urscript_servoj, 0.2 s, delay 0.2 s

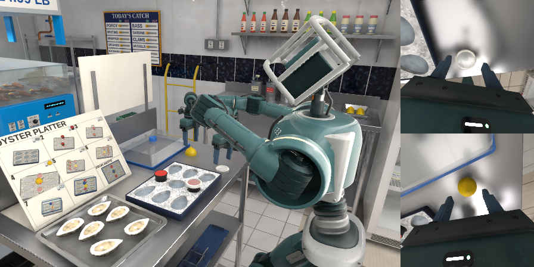R joints 91 32 -87 61 -91 94 -140, 592 -245 69, -1 0 -100, -18 -98 0, 67. L joints 110 -17 -110 76 -69 69 -113, 389 -168 53, 10 -3 -99, -35 -94 -1, 70. Torso joints 358. Base. Camera -37 861 576, 43 -83 -34, -88 -47 2
servoj([1.5861, 0.5570, -1.5129, 1.0715, -1.5831, 1.6431, -2.4437]) # right
rq_move(100) # right
servoj([1.9256, -0.2897, -1.9183, 1.3308, -1.2091, 1.2074, -1.9806]) # left
rq_move(94) # left
set_torso([0.358])
set_base([0.000, 0.000, 0.0000])

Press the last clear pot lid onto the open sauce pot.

servoj([1.8922, -0.2911, -1.9538, 1.3573, -1.2425, 1.1638, -1.9521]) # left
set_base([0.000, 0.000, 0.0001])
